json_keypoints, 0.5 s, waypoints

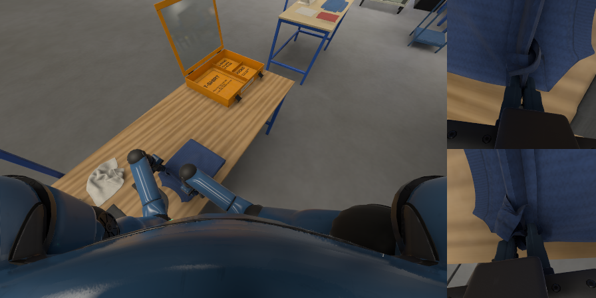R 301 164 45, -10 7 -99, 82 -57 -12, 17. L 433 358 44, 17 -12 -98, -80 56 -21, 8. Base. Head 0 60. Camera 97 0 856, 50 0 -87, 0 -100 0
{"right": {"points": [312.5, 155.3, 163.7, 285.6, 174.1, 46.9, 315.5, 153.3, 42.4]}, "left": {"points": [412.6, 372.6, 161.3, 422.1, 366.1, 41.0, 444.3, 350.6, 46.8]}, "base": [0.0, 0.0, 0.000], "head": [0.001, 1.048]}

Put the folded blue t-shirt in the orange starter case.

{"right": {"points": [303.6, 161.6, 161.3, 262.3, 190.4, 50.0, 298.8, 165.0, 39.3]}, "left": {"points": [400.7, 381.8, 163.0, 394.4, 386.4, 41.0, 431.9, 360.2, 46.8]}, "base": [0.2, -0.1, 0.000], "head": [0.003, 1.046]}
